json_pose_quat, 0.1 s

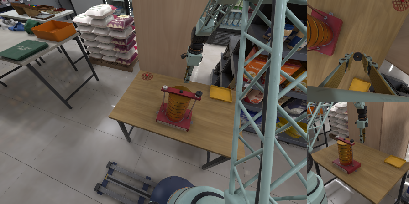R 839 224 226, 3 0 -100, 97 23 3, 37. Base. Camera 50 236 854, 58 21 -79, 34 -94 0
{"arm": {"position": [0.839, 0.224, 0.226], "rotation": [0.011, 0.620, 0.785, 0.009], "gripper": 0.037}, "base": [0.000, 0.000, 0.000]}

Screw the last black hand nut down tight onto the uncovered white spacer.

{"arm": {"position": [0.797, 0.243, 0.262], "rotation": [0.000, 0.478, 0.878, 0.000], "gripper": 0.034}}
